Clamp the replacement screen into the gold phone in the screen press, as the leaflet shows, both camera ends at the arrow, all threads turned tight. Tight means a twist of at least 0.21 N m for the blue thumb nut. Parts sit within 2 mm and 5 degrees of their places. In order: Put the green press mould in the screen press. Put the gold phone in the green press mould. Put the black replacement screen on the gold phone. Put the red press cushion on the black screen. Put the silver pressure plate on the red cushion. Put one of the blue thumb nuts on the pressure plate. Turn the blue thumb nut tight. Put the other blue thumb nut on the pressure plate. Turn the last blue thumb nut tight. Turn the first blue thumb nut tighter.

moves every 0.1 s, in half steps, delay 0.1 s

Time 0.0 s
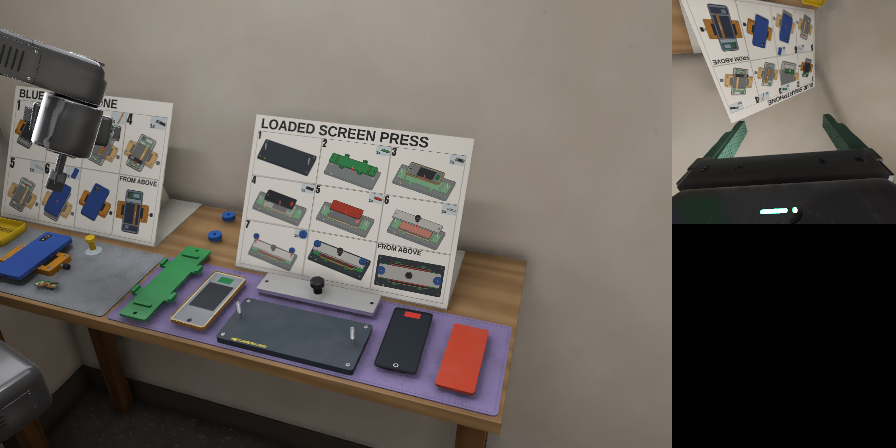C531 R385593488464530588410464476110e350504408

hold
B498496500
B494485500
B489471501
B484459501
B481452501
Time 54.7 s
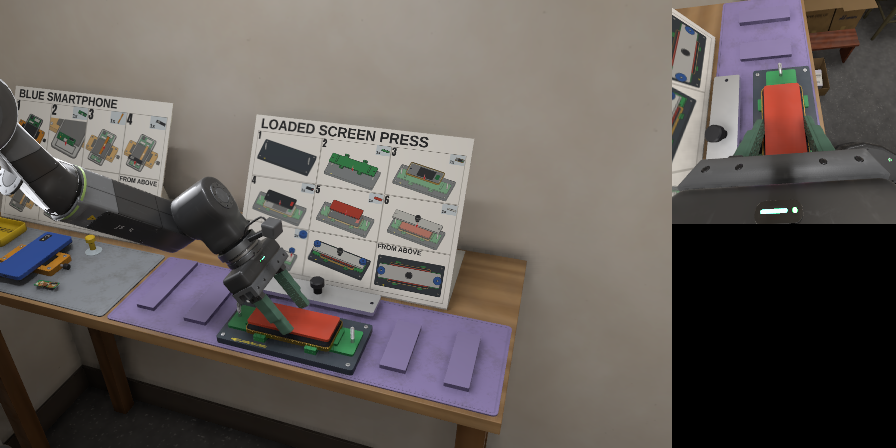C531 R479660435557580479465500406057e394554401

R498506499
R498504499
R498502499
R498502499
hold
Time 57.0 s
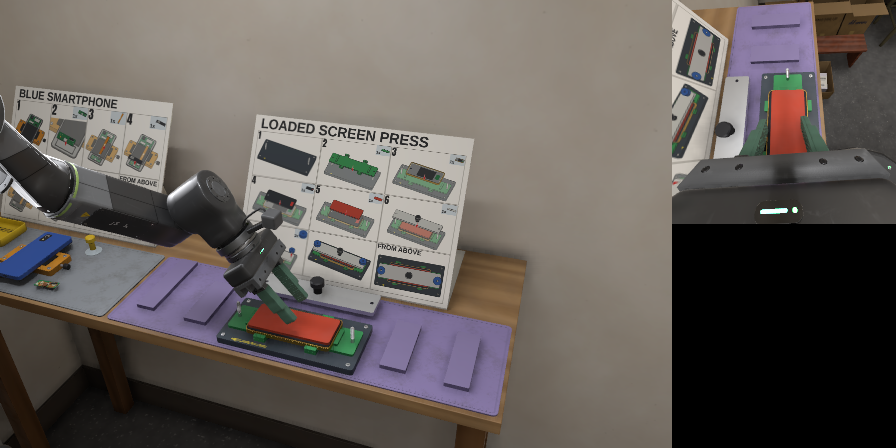C531 R480654437559580487478500402045e391552397

R508486521500464500500
R507490519500464500500
R507492519500464500500
R507494519500464500500
R505496518499464502500
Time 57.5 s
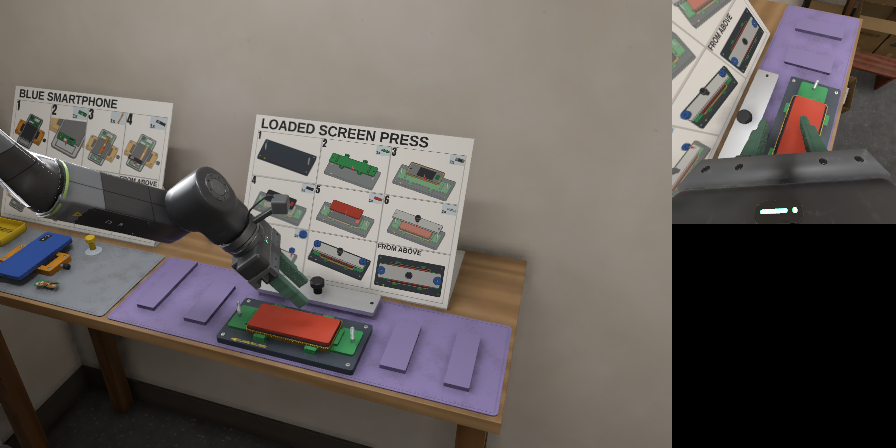C531 R483652443560580507512499401045e390550393

R505496518499464502500
R504496520500464503500
R504496520500464503500
R505496518500464500500
R505498518500464500500
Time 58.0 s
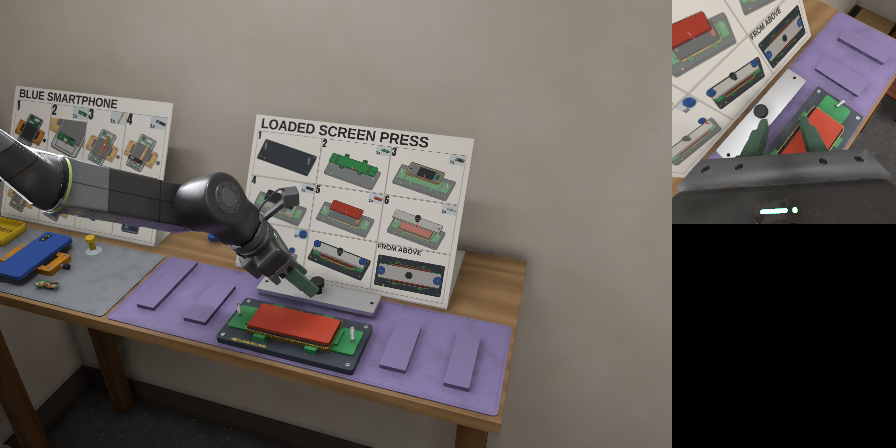C531 R484651448552581526545500411045e391550392

R504500520499464502500
R504500520499464502500
R503498518500462500500
R501496517500462500500
R503496518499464502500
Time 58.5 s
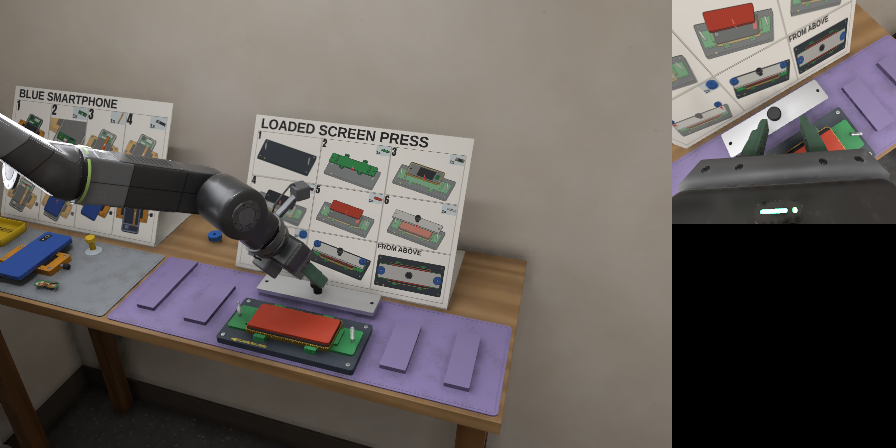C531 R486651453540581542573500431045e395551392

R503498518499464502500
R501498517499466502500
R501498514500470500500
R501498511500474500500
R499498507500480500500
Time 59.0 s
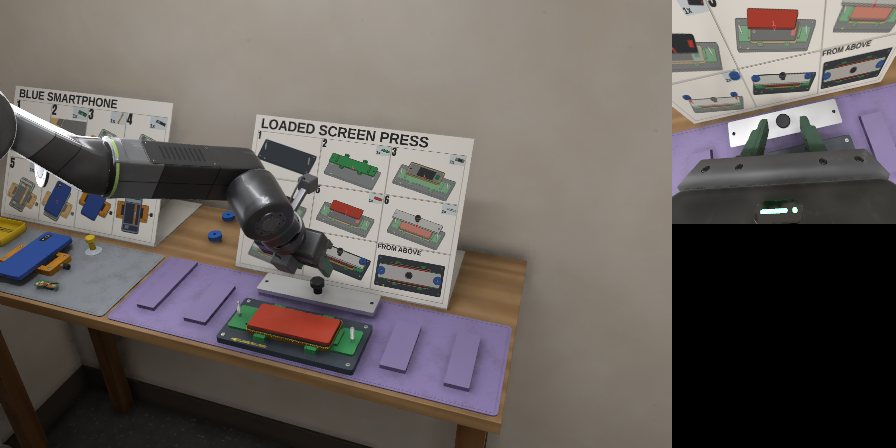C531 R487651458525582552590500457045e401554394

R499498504500488500500
R499498502500492500500
R499498502
hold
hold
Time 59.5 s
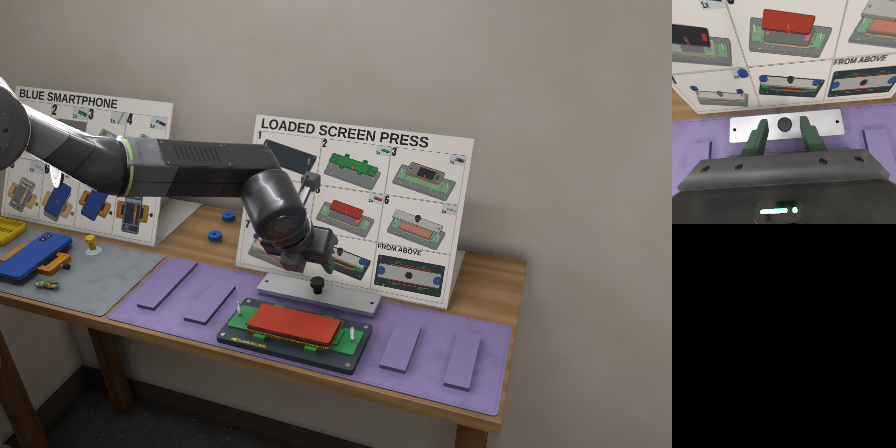C531 R487651459520582554594500465045e402554394

hold
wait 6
R499516504
R499534507
R501542508
R500538506
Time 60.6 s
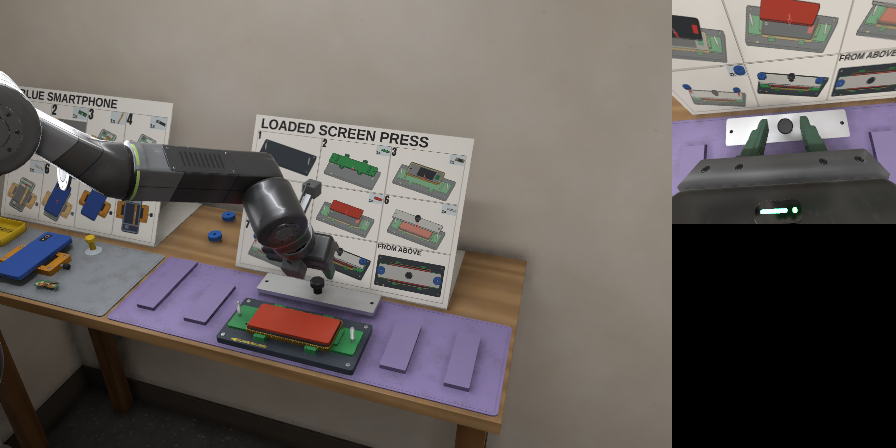C531 R487657461520582553594500465045e405556397

R500532503
R499524502500500500460
R500514500500500500460
R500504497500500500460
R500498497
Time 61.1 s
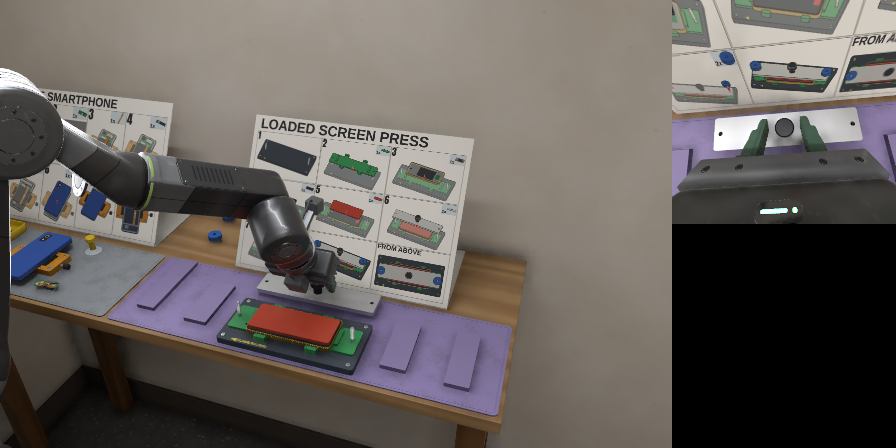C531 R488663461520582553594500465032e408558399

R498496499500500500468
hold
hold
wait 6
R497470497
R495444493
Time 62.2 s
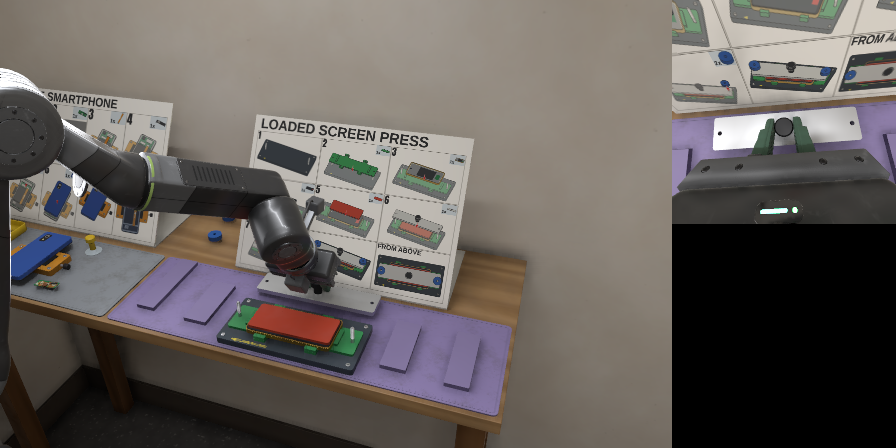C531 R488661461519582553594500465025e407557398

R488434474
R478440452
R473462434
R470486426
R473498431
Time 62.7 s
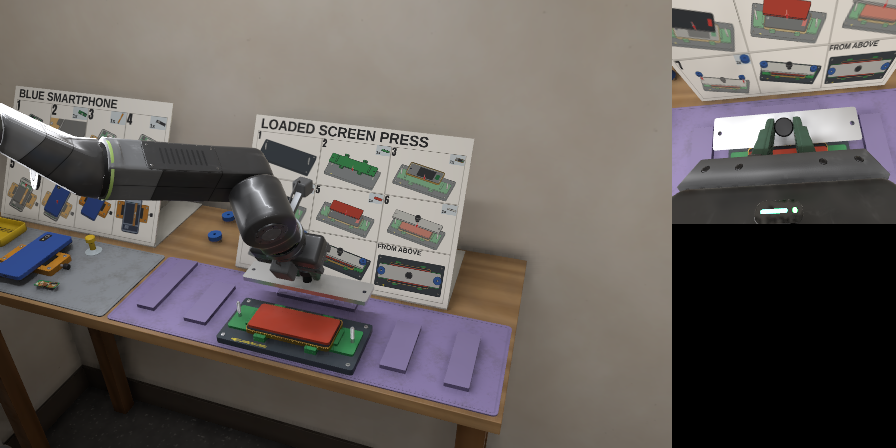C531 R482649448520582554594500465025e397551387

R475500441
R482504457
R487508473
R493506483
R495502493
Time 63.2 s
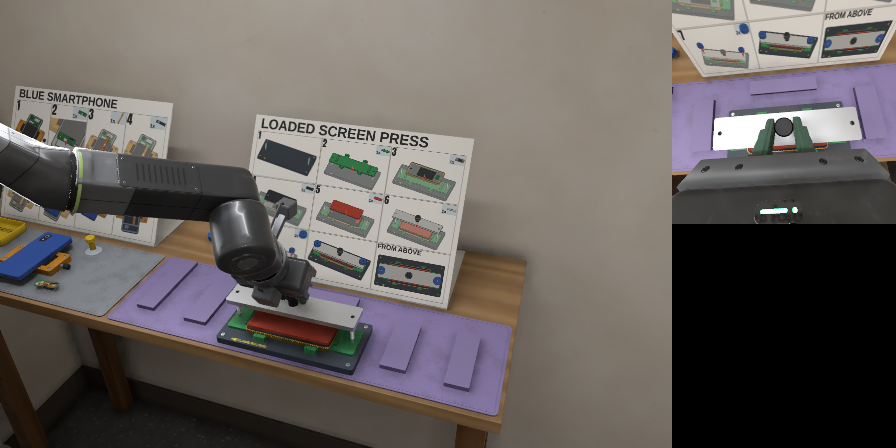C531 R478651437519582553594500465025e393549383

R497498497
hold
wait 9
R499500502
hold
hold
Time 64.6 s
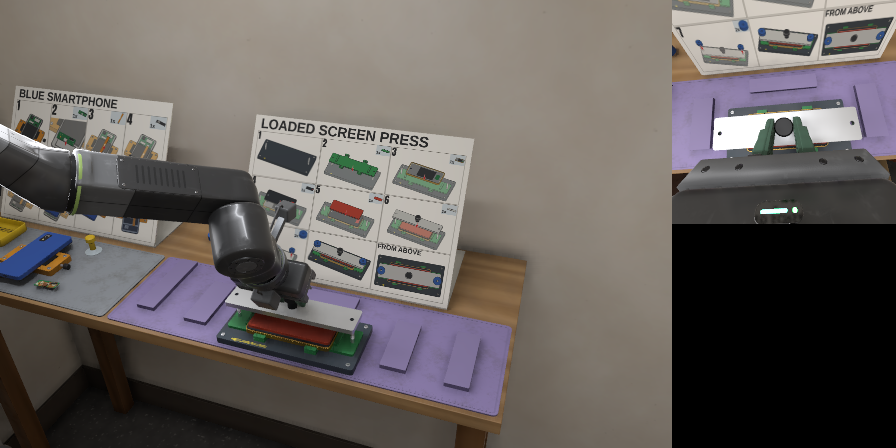C531 R478651437519582553594500465025e393549383

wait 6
R498498499
R497502497
R497506497
R498506499
R498506499
R498508499
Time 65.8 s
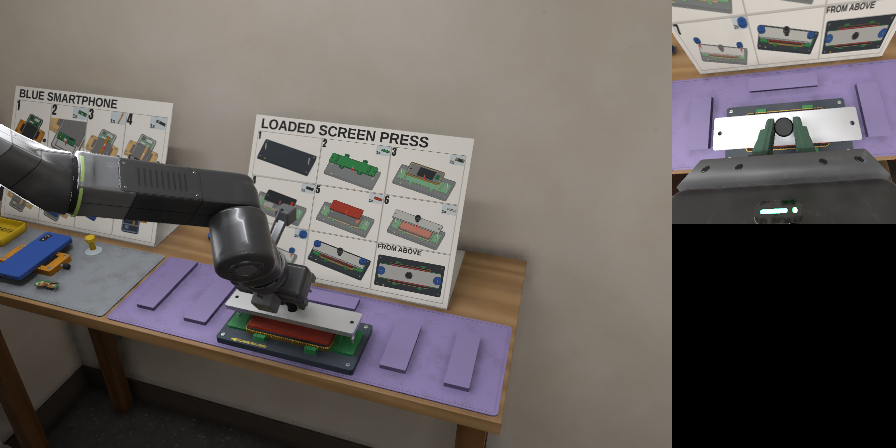C531 R478653437519582553594500465025e394550383

R498508499
R498508499
R498508499
R497508500
R497506500
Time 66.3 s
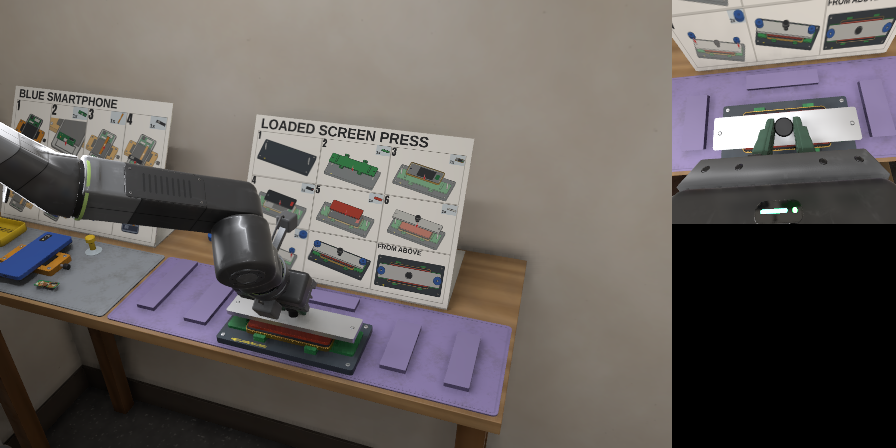C531 R478656437519582553594500465025e396550384

R498506499
R498506499
hold
hold
R497500500500500500514
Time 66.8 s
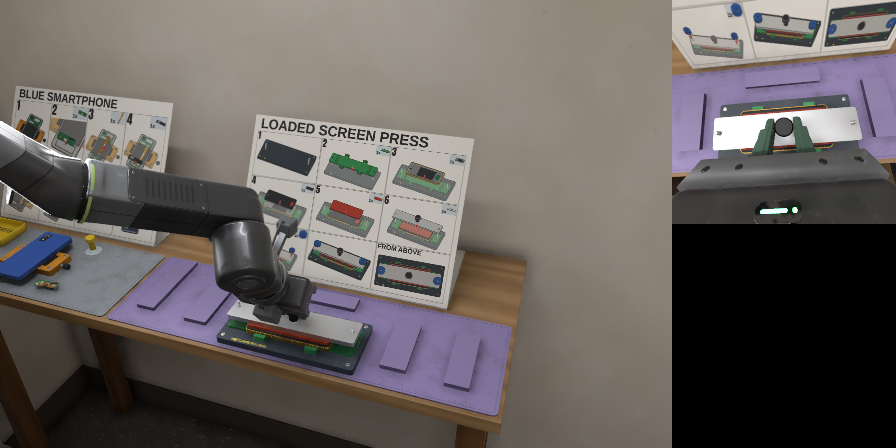C531 R478657437520582553594500465025e397550384

hold
hold
hold
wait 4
R496472505498502499505
R488448514
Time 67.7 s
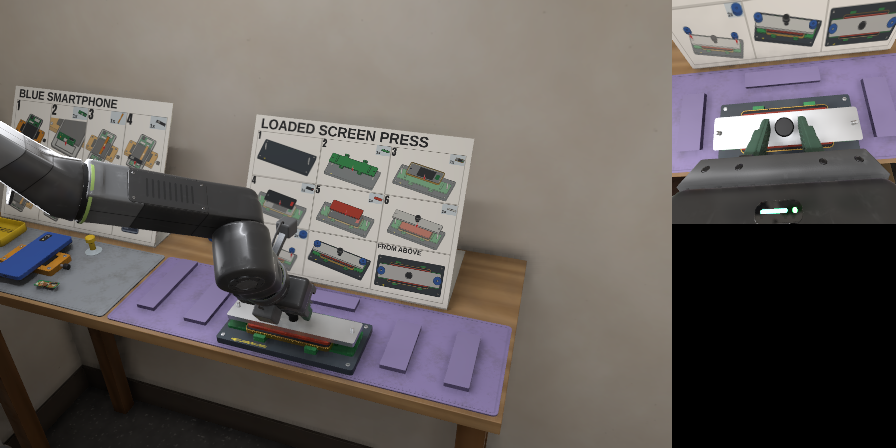C531 R478657437519582553594500465039e395550384

R467450538
R447470560
R437488575502502501500
R434498578
R434504578501502498500
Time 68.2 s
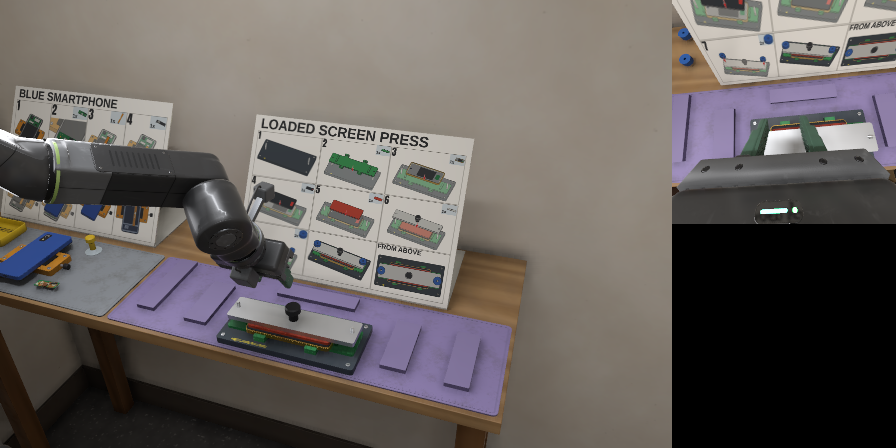C531 R466648451520582553593500464044e385548384

R434504578501502498500
R434504578502502501500
R434504578502502501500
R434506578500502500500
R434506578501502498500
